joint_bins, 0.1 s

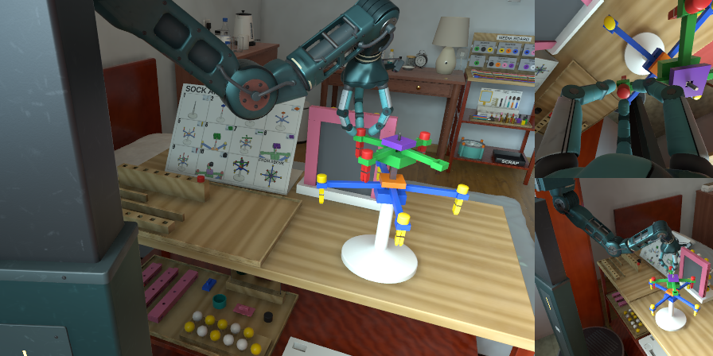R joints 69 44 81 37 -101 124, 328 -483 1073, 1 -8 -100, -100 0 -1, 30, tips 0 -23 152, 20 12 152, -20 12 152. Torso joints 771. Base. Camera -529 -294 1340, 91 1 -42, 3 -100 3

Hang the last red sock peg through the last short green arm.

123 127 136 131 123 126 52 128 128 128 128 128 128 128 128 128 128 128 128 128
